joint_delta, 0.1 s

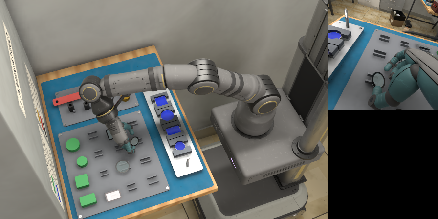R joints 3 46 -15 54 42 107 -79, 490 17 836, -49 0 -87, 20 97 -11, 22, tips 13 15 91, 14 63 91, 6 37 63. Torso joints 338. Base. Camera 614 655 1980, -18 -52 -83, -94 33 0

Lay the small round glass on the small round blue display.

R497491499528495486487499t500500500i499500500m500500500 B500500500
